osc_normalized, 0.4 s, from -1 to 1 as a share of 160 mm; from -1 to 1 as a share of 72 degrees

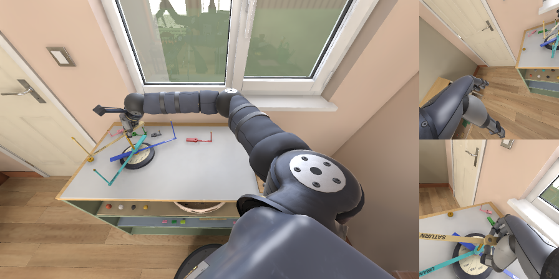R 688 -117 172, 7 30 -95, 99 -15 2, 11, tips 18 28 107, 18 64 108, 6 45 62, -10 42 56, -22 42 51. L 415 401 372, 0 0 -100, -100 0 0, 96, tips 15 12 123, 21 -106 124, 4 -106 125, -13 -107 122, -28 -104 102. Base. Head -45 46. Camera 108 -57 604, 49 -49 -72, -71 -71 0

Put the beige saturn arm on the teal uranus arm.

[0.052, 0.036, -0.003, -0.001, 0.001, 0.018, 1.00, 0.000, 0.000, 0.000, 0.000, 0.000, 0.000, 0.000, 0.000, 0.000, -0.002, 0.007, -0.004, 0.000, 0.000, 0.000, 0.000, 0.000, 0.000, 0.000, 0.000, 0.000, -1.00, 0.000, 0.000, 0.000, 0.000, 0.000, 0.000, 0.000, 0.000, 0.000, 0.000, 0.000, 0.000, 0.000, 0.000, 0.000, 0.000, 0.000, 0.000, 0.000, 0.000]
